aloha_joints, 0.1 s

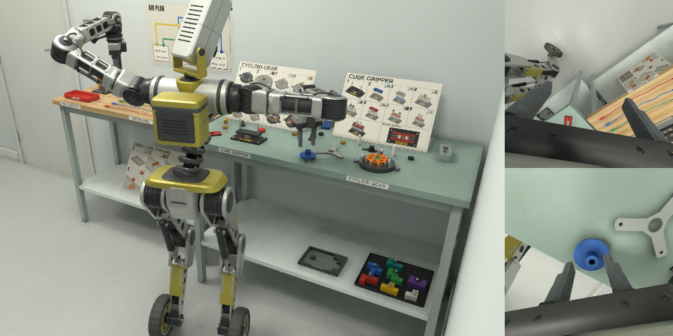R joints 83 104 -89 132 -93 88 -3, 249 -406 69, -6 -4 -100, 53 -85 0, 46. L joints 22 122 -1 106 -54 102 -52, 285 425 316, 0 0 -100, 91 41 0, 110. Torso joints 397. Base. Camera -1472 -602 778, 88 22 -43, 24 -97 0
[0.384, 2.123, -0.014, 1.856, -0.950, 1.783, -0.904, 1.00, 1.447, 1.806, -1.561, 2.298, -1.627, 1.539, -0.059, 0.42, 0.397, 0.000, 0.000, 0.000]

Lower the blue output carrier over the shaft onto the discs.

[0.387, 2.119, -0.021, 1.863, -0.955, 1.778, -0.901, 1.00, 1.469, 1.877, -1.691, 2.293, -1.693, 1.392, -0.031, 0.42, 0.400, 0.000, 0.000, 0.000]
